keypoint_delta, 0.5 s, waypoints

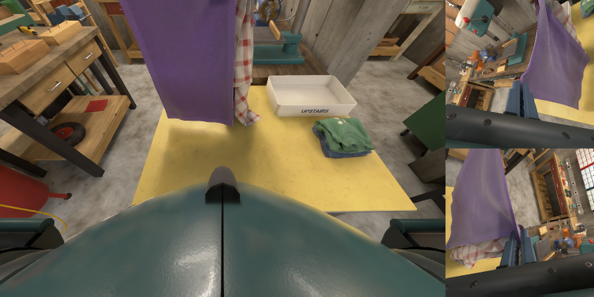R 36 14 485, -42 56 71, 0 -79 62, 5. L -249 0 481, 63 47 62, 1 79 -62, 3. Base. Head 0 54. Camera 1324, 0 81 58, 100 0 0

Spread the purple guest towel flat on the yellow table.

R500500499500495505500504498 L500500500500496502500503497 B500500500 E500500
